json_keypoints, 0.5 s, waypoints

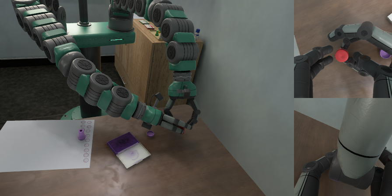R 938 42 42, 51 79 -34, 77 -25 58, 26, tips 0 -10 146, 12 51 147, -12 14 142. L 937 45 65, 41 -8 -91, -51 -84 -15, 38, tips 0 28 145, 12 -27 147, -12 -27 146. Camera 1297 -373 519, -67 48 -57, 51 85 12
{"right": {"points": [876.2, -52.4, 82.5, 919.9, 48.0, 28.3, 955.3, 36.5, 54.9], "thumb": [0.0, -10.4, 146.1], "index": [11.5, 50.6, 146.6], "middle": [-11.5, 14.4, 142.1]}, "left": {"points": [888.2, 54.6, 174.1, 922.3, 20.3, 60.5, 952.0, 69.3, 69.4], "thumb": [0.0, 27.9, 145.5], "index": [11.5, -27.1, 146.6], "middle": [-11.5, -27.3, 146.4]}}

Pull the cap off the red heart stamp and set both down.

{"right": {"points": [872.6, -51.2, 83.9, 923.9, 46.4, 33.9, 947.5, 38.8, 53.4], "thumb": [0.0, 6.3, 138.7], "index": [11.5, 51.2, 146.5], "middle": [-11.5, -9.9, 128.6]}, "left": {"points": [891.4, 53.1, 177.0, 919.7, 19.7, 61.5, 948.3, 69.6, 68.7], "thumb": [0.0, 27.5, 144.8], "index": [11.5, -27.2, 146.6], "middle": [-11.5, -27.7, 146.2]}}
